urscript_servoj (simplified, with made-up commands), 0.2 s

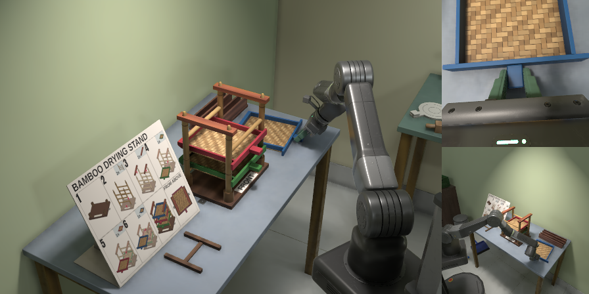R joints 27 72 46 42 52 -86, 741 -277 20, 48 34 -81, 58 -82 0, 26. Torso joints 491. Base. Camera -670 927 1253, 70 -42 -57, -52 -85 -1
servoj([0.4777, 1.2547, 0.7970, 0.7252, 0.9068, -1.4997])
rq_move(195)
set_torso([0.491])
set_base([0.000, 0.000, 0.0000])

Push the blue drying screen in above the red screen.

servoj([0.4774, 1.2329, 0.8070, 0.7227, 0.9123, -1.4951])
rq_move(255)
